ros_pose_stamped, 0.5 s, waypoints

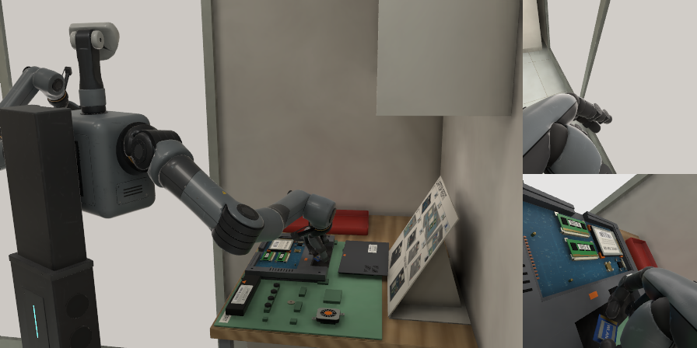R 515 -379 51, 30 -12 -95, 55 83 7, 13, tips 17 26 108, 26 65 109, 6 45 63, -14 42 57. L 310 476 412, 75 -20 -63, 12 -90 43, 96, tips 17 13 122, 29 -106 123, 6 -107 125, -18 -107 121. Base. Camera -746 -1243 666, 74 63 -23, 65 -76 -3
right_pose: {position: {x: 0.5154, y: -0.3794, z: 0.0505}, orientation: {x: 0.292, y: 0.942, z: -0.013, w: 0.163}}
right_gripper: {position: 0.0131}
right_thumb: {thumb_x: 0.0172, thumb_y: 0.0256, thumb_z: 0.1078}
right_index: {index_x: 0.0256, index_y: 0.0654, index_z: 0.1094}
right_middle: {middle_x: 0.0056, middle_y: 0.0449, middle_z: 0.0631}
right_ring: {ring_x: -0.0135, ring_y: 0.0424, ring_z: 0.0566}
left_pose: {position: {x: 0.3098, y: 0.4764, z: 0.4117}, orientation: {x: 0.891, y: 0.145, z: 0.394, w: 0.175}}
left_gripper: {position: 0.0960}
left_thumb: {thumb_x: 0.0168, thumb_y: 0.0126, thumb_z: 0.1220}
left_index: {index_x: 0.0291, index_y: -0.1060, index_z: 0.1235}
left_middle: {middle_x: 0.0056, middle_y: -0.1069, middle_z: 0.1246}
left_ring: {ring_x: -0.0180, ring_y: -0.1070, ring_z: 0.1210}
base: {forward: 0.0000, left: 0.0000, turn_left: 0.000}

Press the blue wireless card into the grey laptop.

right_pose: {position: {x: 0.6038, y: -0.2624, z: 0.0467}, orientation: {x: 0.517, y: 0.856, z: 0.011, w: 0.026}}
right_gripper: {position: 0.0000}
right_thumb: {thumb_x: 0.0180, thumb_y: 0.0295, thumb_z: 0.1058}
right_index: {index_x: 0.0257, index_y: 0.0595, index_z: 0.1069}
right_middle: {middle_x: 0.0056, middle_y: 0.0449, middle_z: 0.0630}
right_ring: {ring_x: -0.0134, ring_y: 0.0425, ring_z: 0.0574}
left_pose: {position: {x: 0.3100, y: 0.4766, z: 0.4115}, orientation: {x: 0.891, y: 0.145, z: 0.394, w: 0.175}}
